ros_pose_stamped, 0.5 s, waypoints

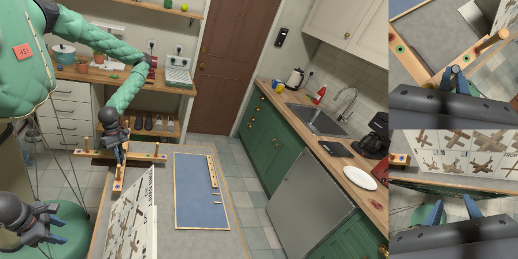R 365 -416 136, 48 22 -85, 42 -91 0, 50. L 467 -37 109, 33 -34 -88, -71 -70 0, 13. Camera 613 -803 872, 17 81 -57, 98 -6 21
right_pose: {position: {x: 0.3646, y: -0.4163, z: 0.1361}, orientation: {x: -0.938, y: -0.207, z: -0.270, w: 0.058}}
right_gripper: {position: 0.0501}
left_pose: {position: {x: 0.4667, y: -0.0372, z: 0.1092}, orientation: {x: 0.895, y: -0.375, z: 0.224, w: 0.095}}
left_gripper: {position: 0.0126}

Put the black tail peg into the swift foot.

right_pose: {position: {x: 0.3648, y: -0.4162, z: 0.1361}, orientation: {x: -0.939, y: -0.207, z: -0.270, w: 0.058}}
left_pose: {position: {x: 0.4661, y: -0.0369, z: 0.0916}, orientation: {x: 0.895, y: -0.375, z: 0.224, w: 0.095}}
left_gripper: {position: 0.0000}
